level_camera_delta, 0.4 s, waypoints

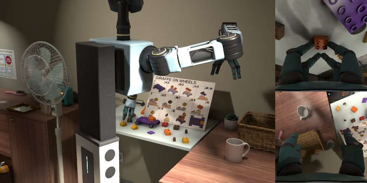R 436 333 1567, 0 100 0, -64 0 77, 112, tips 19 -66 131, 19 66 131, -19 66 131, -19 -66 131. L -69 697 1933, -24 97 -3, 13 0 -99, 30, tips 18 23 131, 19 -23 131, -19 -7 131, -19 7 131. Base. Camera 721, 0 26 97, 100 0 0

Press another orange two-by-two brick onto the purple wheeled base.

R500500500500500500500 L506479498500506500480t500472487i500541477m500535472r500465472 B500500500
